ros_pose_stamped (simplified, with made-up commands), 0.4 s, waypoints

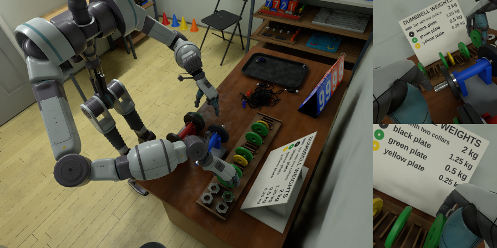R 769 -68 97, 1 14 -99, 100 -2 1, 57, tips 22 6 154, 21 110 155, 9 56 79. L 508 205 168, 0 -15 -99, -100 2 0, 73, tips 22 5 153, 22 -121 154, 9 -55 92. Base. Camera 990 -549 1090, -42 50 -75, 82 56 -9
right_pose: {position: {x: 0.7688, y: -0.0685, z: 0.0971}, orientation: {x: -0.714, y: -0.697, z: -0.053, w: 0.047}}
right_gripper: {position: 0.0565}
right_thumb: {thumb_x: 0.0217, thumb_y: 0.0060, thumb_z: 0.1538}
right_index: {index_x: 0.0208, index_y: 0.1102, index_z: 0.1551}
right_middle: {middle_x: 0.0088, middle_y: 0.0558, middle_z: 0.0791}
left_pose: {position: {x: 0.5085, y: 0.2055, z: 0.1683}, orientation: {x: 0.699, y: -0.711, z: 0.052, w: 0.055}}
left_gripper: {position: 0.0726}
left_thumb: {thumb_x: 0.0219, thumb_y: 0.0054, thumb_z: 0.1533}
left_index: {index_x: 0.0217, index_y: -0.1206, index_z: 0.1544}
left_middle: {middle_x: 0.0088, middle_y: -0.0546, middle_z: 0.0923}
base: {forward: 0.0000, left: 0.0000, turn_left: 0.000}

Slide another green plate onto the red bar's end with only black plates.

right_pose: {position: {x: 0.7064, y: -0.1365, z: 0.1435}, orientation: {x: -0.714, y: -0.697, z: -0.052, w: 0.048}}
right_gripper: {position: 0.0410}
right_thumb: {thumb_x: 0.0236, thumb_y: 0.0465, thumb_z: 0.1487}
right_index: {index_x: 0.0251, index_y: 0.0701, index_z: 0.1502}
right_middle: {middle_x: 0.0088, middle_y: 0.0550, middle_z: 0.0797}
left_pose: {position: {x: 0.6262, y: 0.2480, z: 0.1629}, orientation: {x: 0.698, y: -0.712, z: 0.050, w: 0.052}}
left_gripper: {position: 0.0724}
left_thumb: {thumb_x: 0.0218, thumb_y: 0.0056, thumb_z: 0.1534}
left_index: {index_x: 0.0225, index_y: -0.1213, index_z: 0.1545}
left_middle: {middle_x: 0.0088, middle_y: -0.0546, middle_z: 0.0924}
base: {forward: -0.0001, left: 0.0001, turn_left: 0.000}
